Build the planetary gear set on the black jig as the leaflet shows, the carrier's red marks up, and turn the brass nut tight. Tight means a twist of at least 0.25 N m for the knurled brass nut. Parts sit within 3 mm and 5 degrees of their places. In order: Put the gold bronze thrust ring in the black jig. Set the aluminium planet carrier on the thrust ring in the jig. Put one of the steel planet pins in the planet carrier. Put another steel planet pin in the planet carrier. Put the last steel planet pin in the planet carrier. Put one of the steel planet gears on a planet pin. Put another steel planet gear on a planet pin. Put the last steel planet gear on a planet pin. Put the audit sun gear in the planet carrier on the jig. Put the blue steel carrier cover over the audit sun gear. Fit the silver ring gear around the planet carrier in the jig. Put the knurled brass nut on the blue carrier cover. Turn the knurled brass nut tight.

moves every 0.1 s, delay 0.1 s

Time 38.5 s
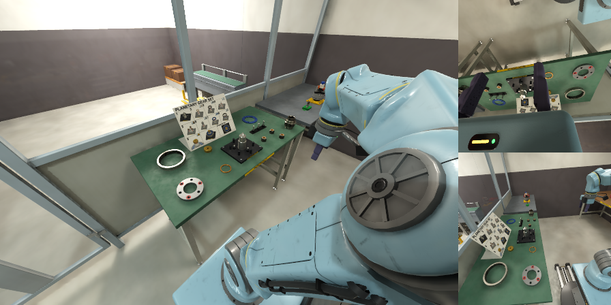C540 R565579337501600500427501432072e535524261 E458541

hold
B500497498
B500490492
B500480483
B501470475
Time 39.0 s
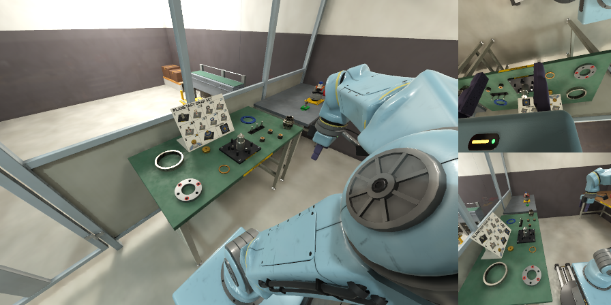C540 R565579337501600500427501432072e535524260 E458541

B502460468
B502452461
B504446456
B507441452
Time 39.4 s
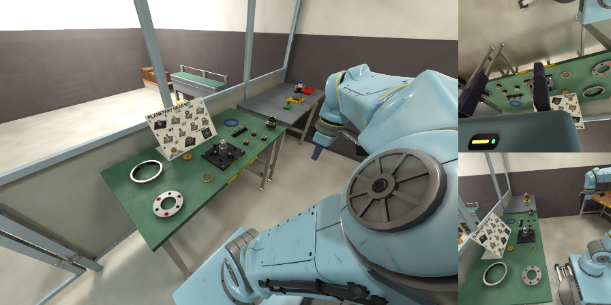C540 R565579337501600500427501432072e534524259 E458541

B509437449
B512435447
B515435446
B518436446
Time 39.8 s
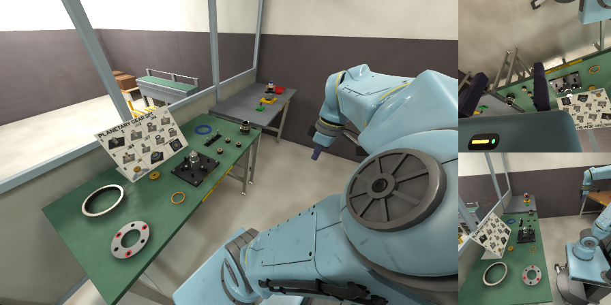C540 R565579337501600500427501432072e534524258 E458541

B519440449
B520445452
B521451456
B519459463
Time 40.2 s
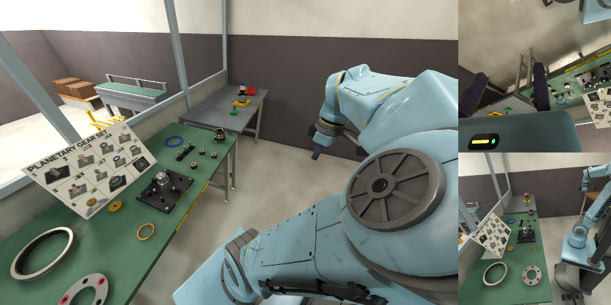C540 R565579337500600500427500432072e534524258 E458541

B516467470
B513475476
B508485484
B502495492
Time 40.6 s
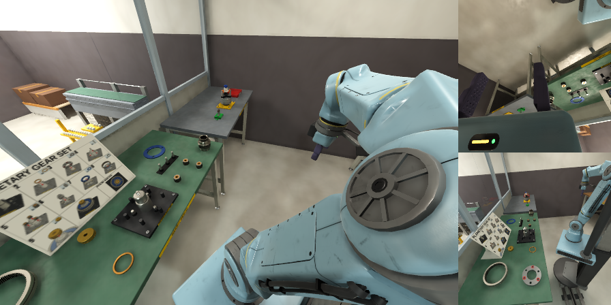C540 R565579337500600500427500432072e535524259 E458541

hold
hold
hold
hold
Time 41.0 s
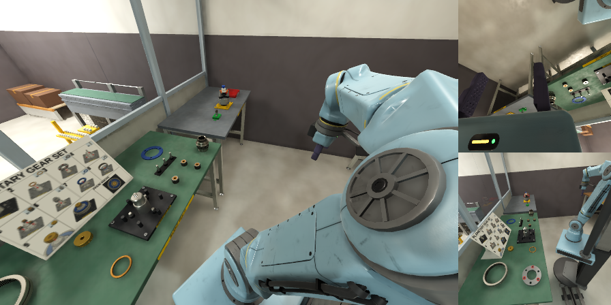C540 R565579337501600500427501432072e536524261 E458541

hold
hold
E512501
E538505
E572509
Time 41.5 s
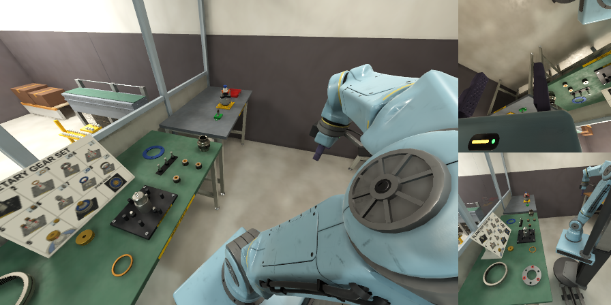C541 R568579335501600500425501434072e536524260 E459541

E602512
E619514
E620514
E603512
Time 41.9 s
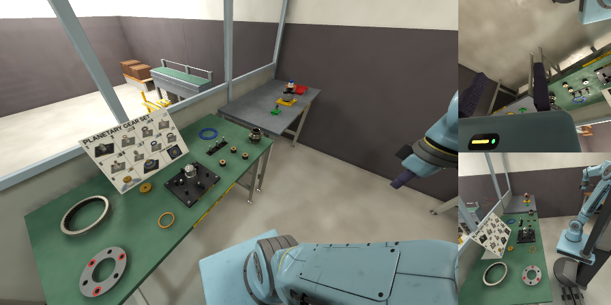C544 R606578298501600500404501471072e546523242 E484544

E571509
hold
hold
hold
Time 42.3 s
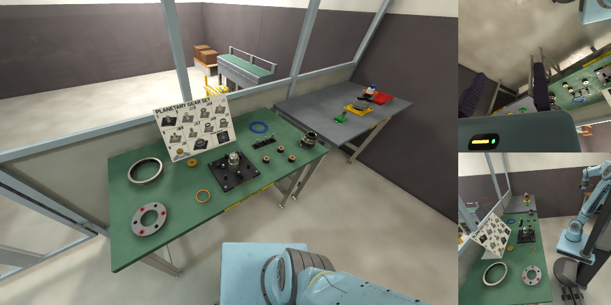C546 R622577263501600500400501501072e548522228 E501546

hold
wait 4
R500500502
R499500504500501500500
R499499507501501499500
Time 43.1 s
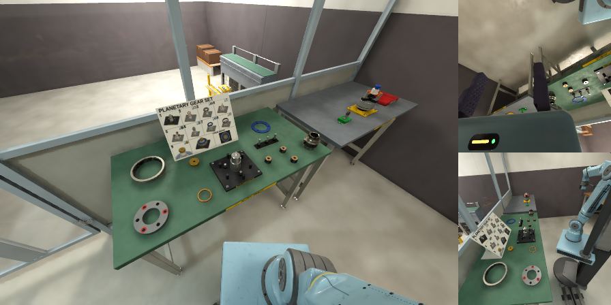C546 R622577262501600500400501502072e548522228 E502546

R498499509501502499500
R497499512501503499500
R496499515501503499500
R496499517501503499500e498498507
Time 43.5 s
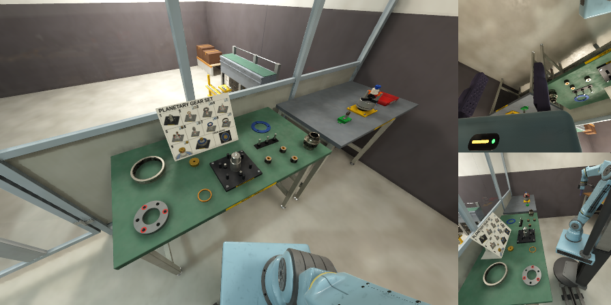C546 R621577266502600501400502505072e547521229 E502546

R495499520502504499500e497497509
R494499523502504499500e497498508
R492499525503505499500e498498507
R491500527503506499500e498498508
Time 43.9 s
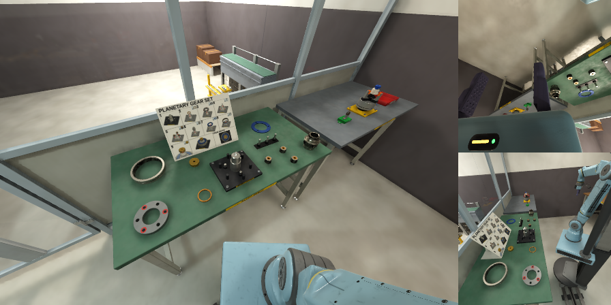C546 R619576275504600503401503511072e546520232 E502546

R490501529503506499500e498498509
R488501531503506499500e498498509
R486502532503507500500e497497510
R484503533504507501500e498497511
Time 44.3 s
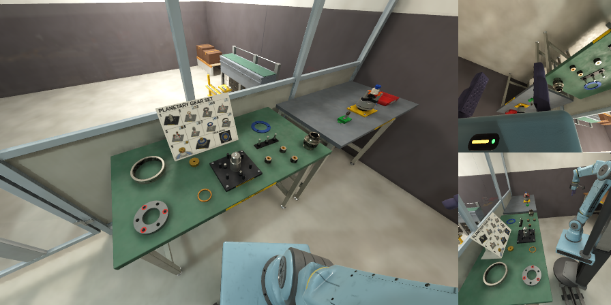C546 R614576288506600507402504520072e545520236 E502546

R482504536504508501500e498498511
R480505536504509501500e497498512
R478506536504509502500e497498512
R476507536504509503500e498498512
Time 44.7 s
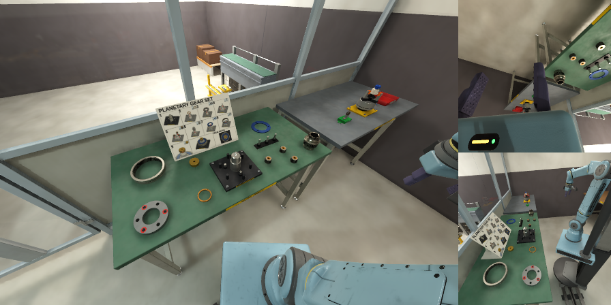C546 R606578303506599512405502532072e544519241 E502546

R473508537504510504500e498498513
R471510537504510505500e498498513
R468511536504510505500e499499513
R466512535504511506500e499499514
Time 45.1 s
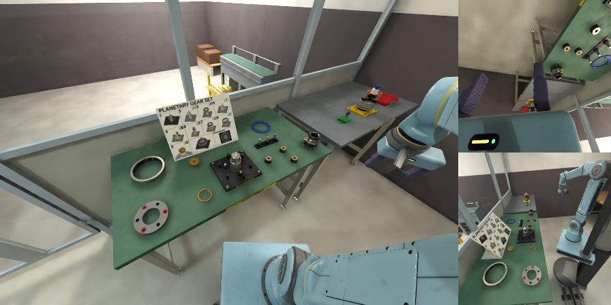C546 R595582319502598517411494546072e544518247 E502546

R465514535504511507500e500499515
R462516535504510508500e501499517
R459517535503509509500e503499518
R458518534503508510500e504499520
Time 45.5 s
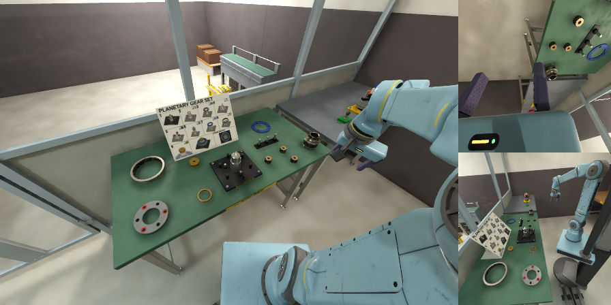C546 R579588335495597523421483559072e544517254 E502546

R456521534503508510500e505500521
R454522533503507511500
R451522531503506512500
R450522529503506513500
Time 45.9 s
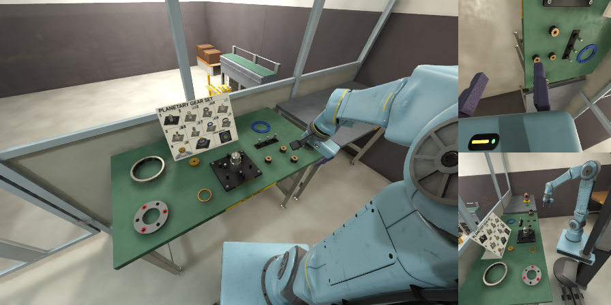C546 R559597350484595528432469567072e546517263 E502546

R449520525503507513500
R449518522502507514500e512503524
R449517518501508515500e515504524
R447516515500510516500e516506526
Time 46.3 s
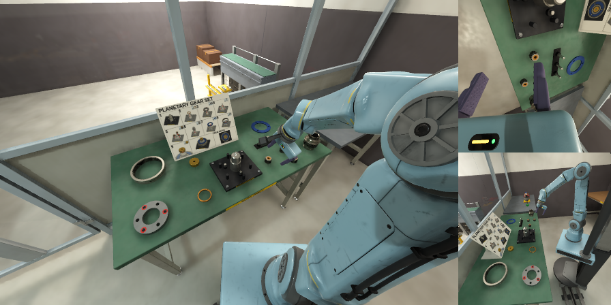C546 R538606360469589533447455572072e550518274 E502546

R450513511498510515500e514506523
R453509506498510515500e513506522
R455508503497510515500e514507521
R458505500496510514500e515508520
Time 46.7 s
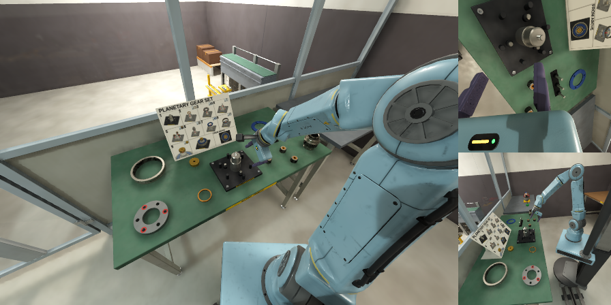C546 R515612365454581537470447579072e557521284 E502546

R461502498495511514500e515508518
R464500495494511514500e515508518
R467499493493510513500e516509517
R471497492493510512500
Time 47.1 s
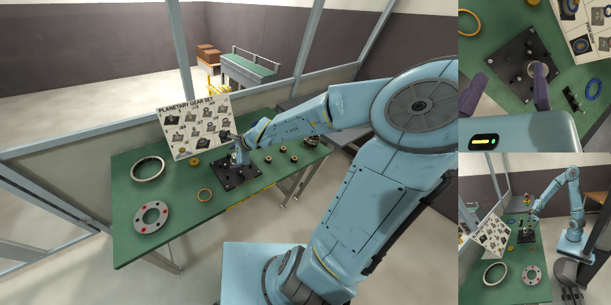C546 R498613364444573539496450587072e563524292 E502546

R474496491493510511500
R476495490493510510500
R479495489493509509500
R483494488492509509500e517511515
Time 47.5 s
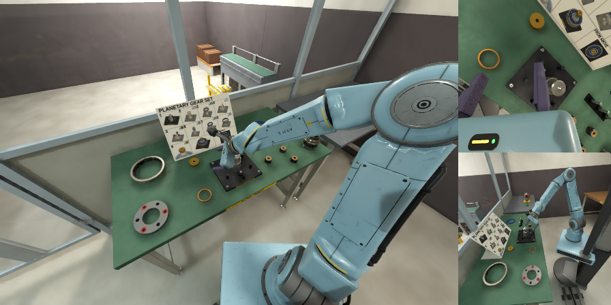C546 R486611360439568541517461590072e568528299 E502546

R485493488492508508500e517511514
R488493488493507507500e515511512
R490493488493507506500e513510511
R492492488493506506500e512510510
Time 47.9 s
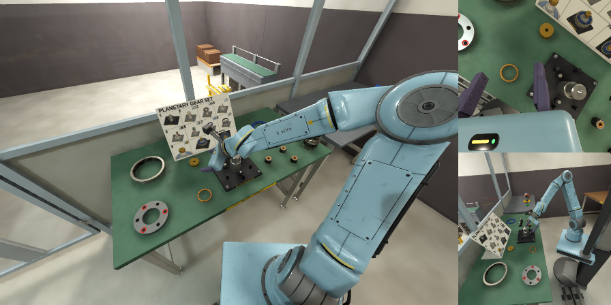C546 R479608355436565541533475591072e575532304 E502546

R493493489493506505500e512510509
R495494489494505504500e510509508
R496494489495504504500e509508507
R498494491495504503500e509507507
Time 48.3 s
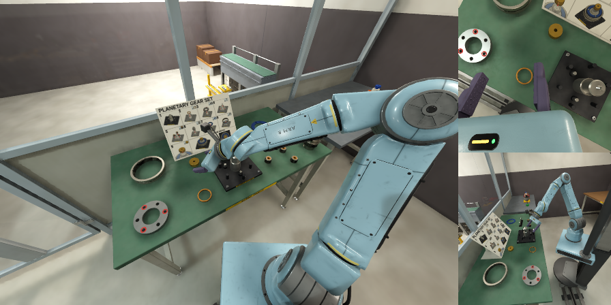C546 R476605350435564540543487590072e580536308 E502546

R498495492495504502500e508507506
R498495492496503502500e507506505
R499496493497502502500e506505504
R500497495497502502500e505504503
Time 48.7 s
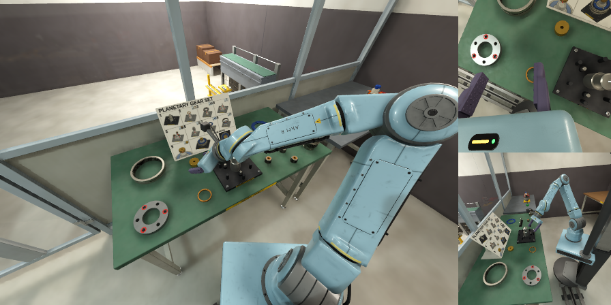C546 R475603346434564539548496588072e583539311 E502546

R500497496e504504502
R500498497498501501500e503503502
R500499498e501501501
hold
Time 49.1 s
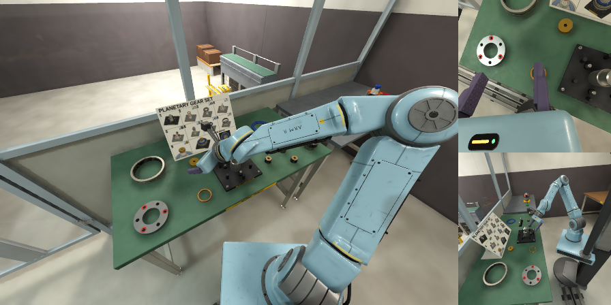C546 R475601344434564539550500587072e585541312 E502546

hold
hold
R500508501
R500517501e498508513
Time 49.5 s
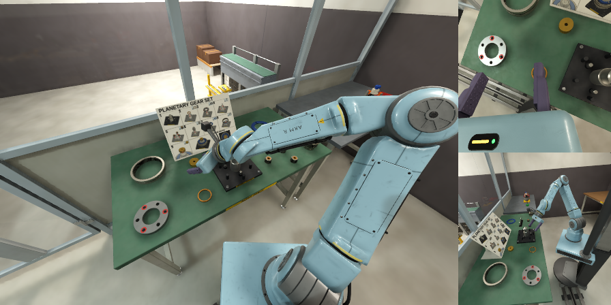C546 R475601344434564538550500586072e585541312 E502546

R500528502e499517524
R501537503e499527533
R500543503e499537541
R500548503e498546544
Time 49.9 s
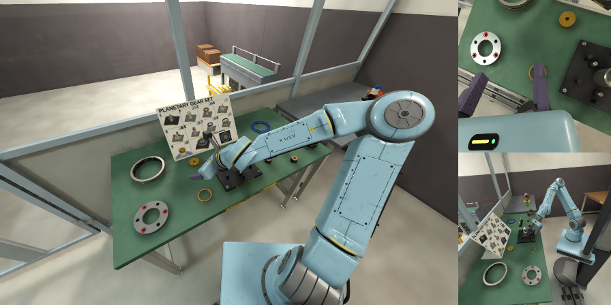C546 R475613345434564538550500586072e584548321 E502546

R500550503e497550542
R500549503e496552538
R500548503e496553533
R500549503e497555529
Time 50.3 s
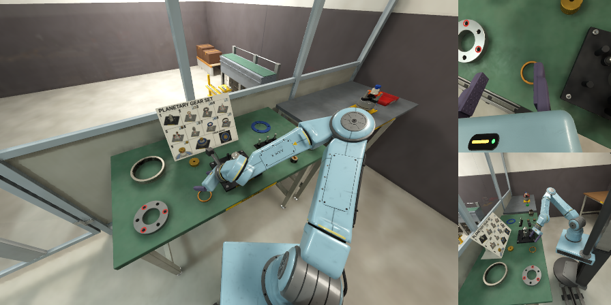C546 R475634347434564539550500586072e583570340 E502546

R500544503e498550522
R500537502e500543516
R501528501e500532510
R501518501e500520505
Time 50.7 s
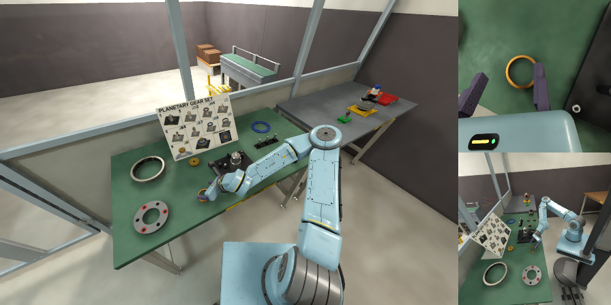C546 R475654348434564539551500586072e582592350 E502546

R500509500e501510503
Re500503501
hold
hold
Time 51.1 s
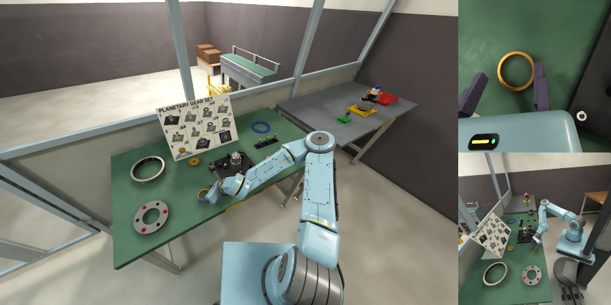C546 R475659348434564539551500586072e582598352 E502546

R498506502
R495512503
R495514502
R496513501
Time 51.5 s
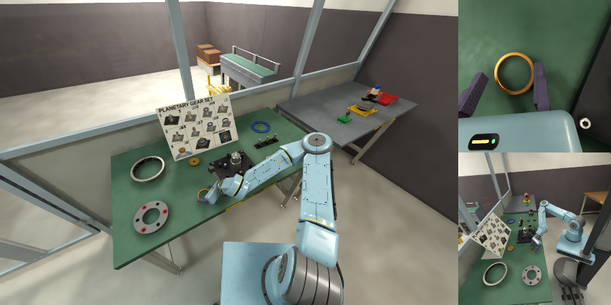C546 R474662349434564539551500586072e581600352 E502546

R497509500
R498505499
hold
hold
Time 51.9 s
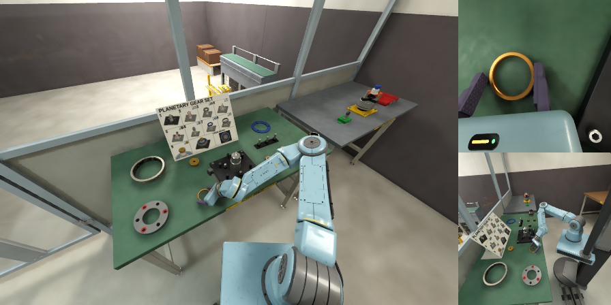C546 R473666349434564539551500586072e580605354 E502546

R500500500500500500460
R500500500500500500460
R500500500500500500460
R500500500500500500490
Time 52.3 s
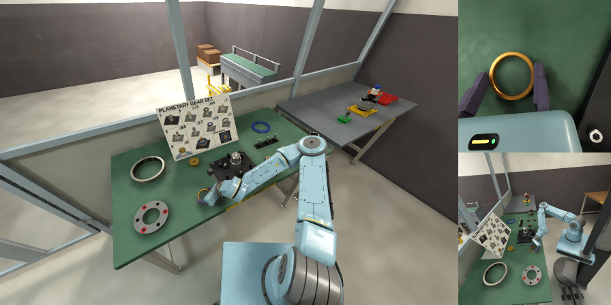C546 R473666349434564539551500586068e579605354 E502546

R500500500500500500490
R500500500500500500490
hold
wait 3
R502492501
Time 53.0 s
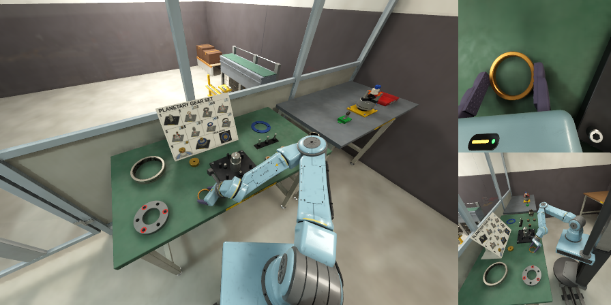C546 R473666349434564539551500586067e579605354 E502546

R505483504500501500500
R512475510500504500500e511472489
R519470518500506500500e519466483
R525467523500508500500e525461478
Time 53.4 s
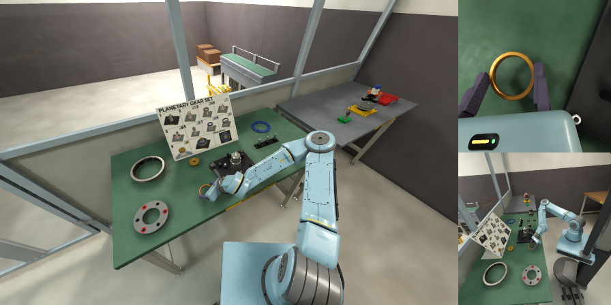C546 R477657352435564541554500584067e582597351 E502546

R528465526500509500500e525459474
R529464526500509500500e524458470
R530463527500510500500e521458467
R529463527500510500500e517460466
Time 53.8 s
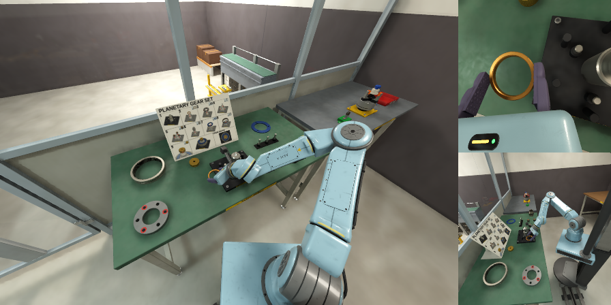C546 R489642363441564549565500576067e593579340 E502546

R530464528500510500500
R532467528500510500500
R532472529501510500500
R531485529501510500500e509488482
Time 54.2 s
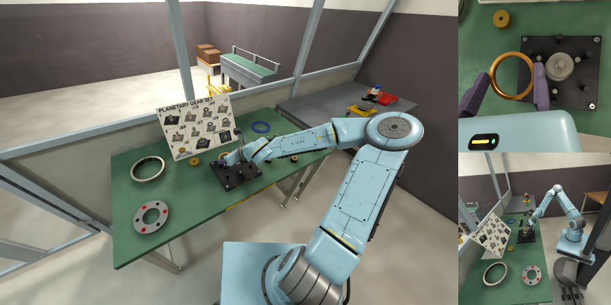C546 R503627375450564558575500566067e599562325 E502546

R530499527500510500500e511502493
R523507520500508500500
R514507512500504500500
R507504506500502500500
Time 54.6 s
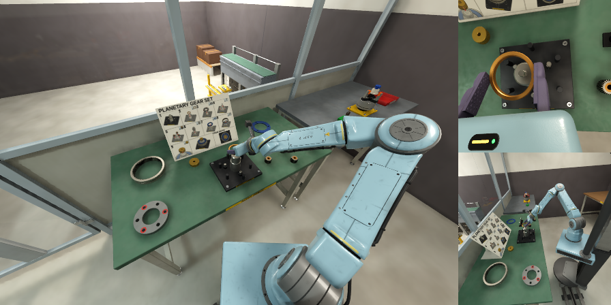C546 R513626385457564563583500556067e603560320 E502546

hold
hold
R499500500
R499501500
R499508500
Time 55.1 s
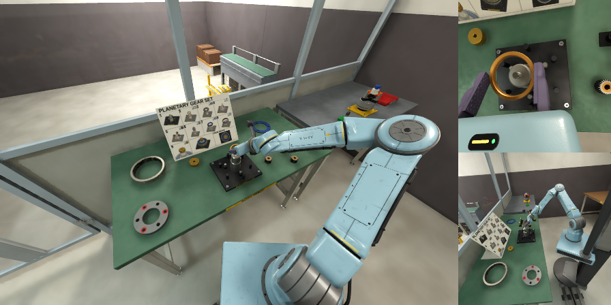C546 R515627386458564564584500555067e604561320 E502546

R499516499
R498524500
R497529500e507533519
R497530499
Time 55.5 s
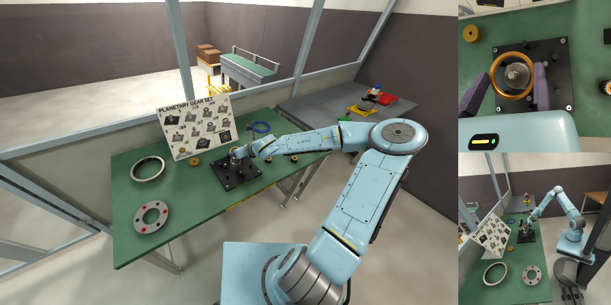C546 R514633386458564564584500555067e605568325 E502546

R498527499
R499520499
R500514500
R500514500
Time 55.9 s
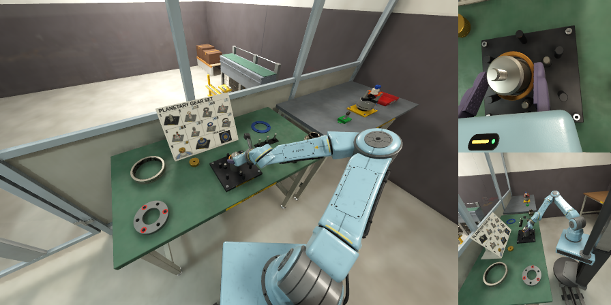C546 R513645386458564564584500555067e607580331 E502546

R500517500
R499523500
R499524499e505530508
R499521500e503527507
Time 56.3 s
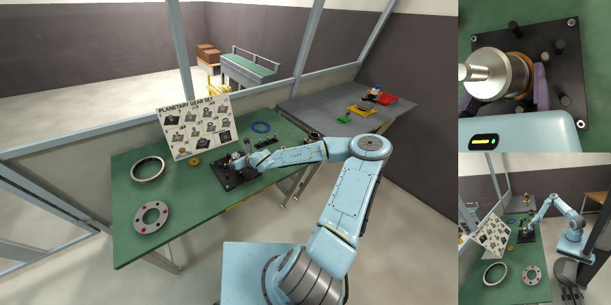C546 R514653386458564564584500555067e608588334 E502546

R499516500
R499512500
R499510500
hold
